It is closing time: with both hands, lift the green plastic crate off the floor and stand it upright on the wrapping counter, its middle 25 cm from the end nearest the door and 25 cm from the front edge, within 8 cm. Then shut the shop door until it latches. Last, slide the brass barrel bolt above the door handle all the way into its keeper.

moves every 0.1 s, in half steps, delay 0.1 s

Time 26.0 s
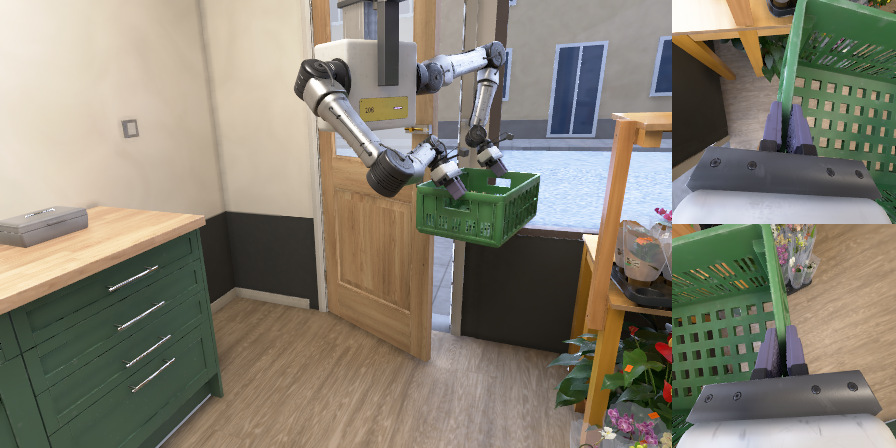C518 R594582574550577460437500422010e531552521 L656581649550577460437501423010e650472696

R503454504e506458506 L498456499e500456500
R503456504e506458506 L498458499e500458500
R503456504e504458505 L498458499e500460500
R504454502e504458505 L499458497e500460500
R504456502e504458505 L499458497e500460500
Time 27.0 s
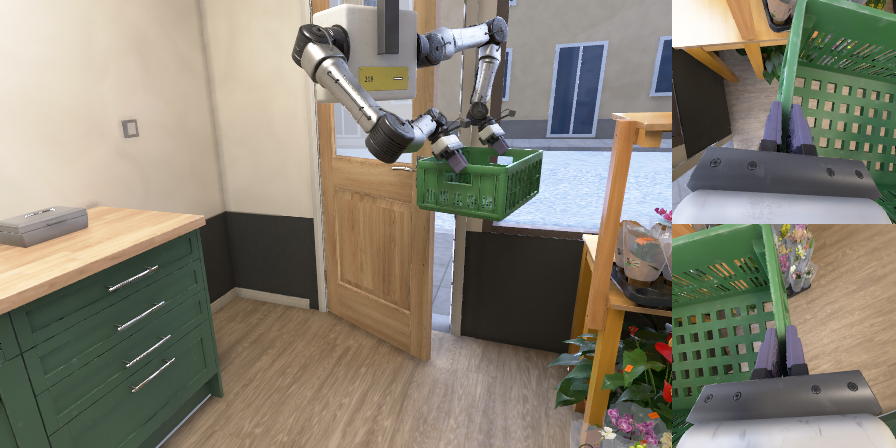C518 R594561574550577460437500423010e531530522 L656560649550577460437501423010e650450696

hold
hold
hold
L499498497
B499500498
R504496502 B499500494
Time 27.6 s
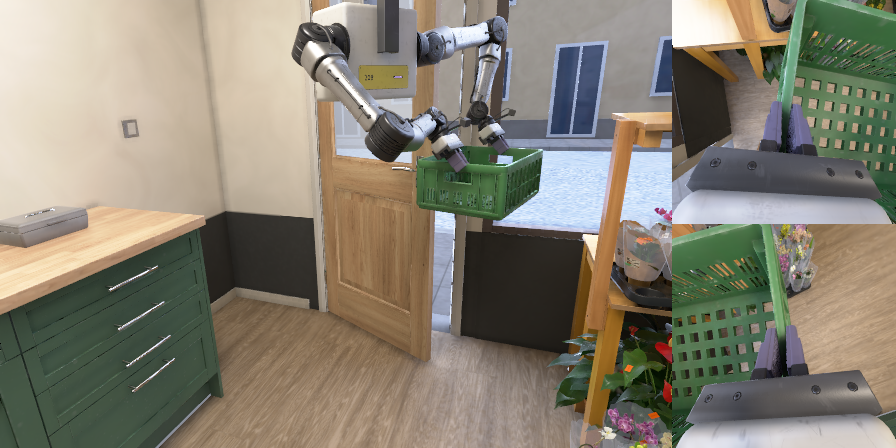C518 R594561574550577460437500423010e531529522 L656560649550577460436501423010e650450696

B499499489
B499499485
B498499481
B498499478
B497498473
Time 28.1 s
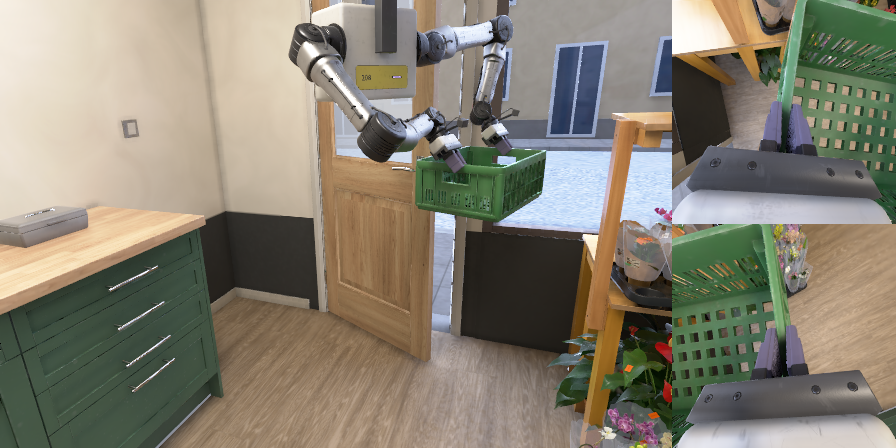C518 R591561570548577457433500426010e526529522 L657560642548577457432501426010e653450691

B497497469
B496497465
B495497462
B494495458
B494494454
